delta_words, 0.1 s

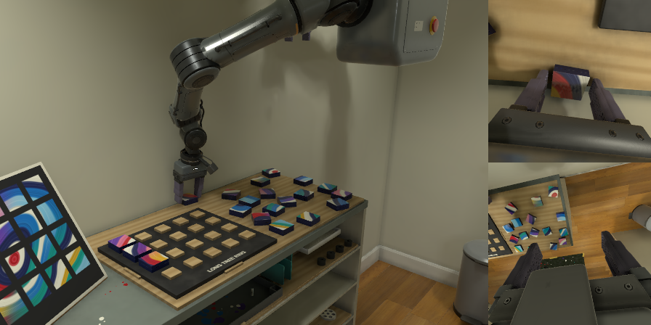R 187 68 1643, 0 100 0, 66 0 75, 94. L -173 545 1347, -11 99 13, -75 0 -67, 64. Base. Camera 577, 0 31 95, 100 -1 0

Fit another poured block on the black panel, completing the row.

L left 1 down 3 tipaway 0 B500500500
